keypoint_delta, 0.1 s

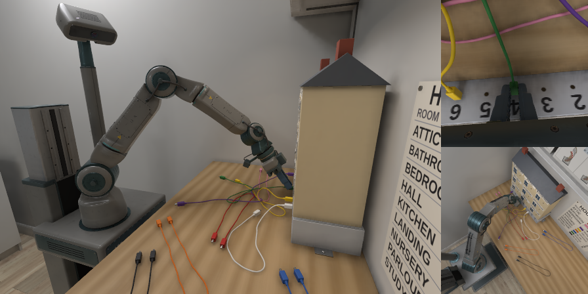R 239 346 729, 57 80 -18, 32 -1 95, 11. Base. Camera 1268, 0 26 96, 100 2 0

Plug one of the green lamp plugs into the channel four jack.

R498500500496500489504500512 B500500500
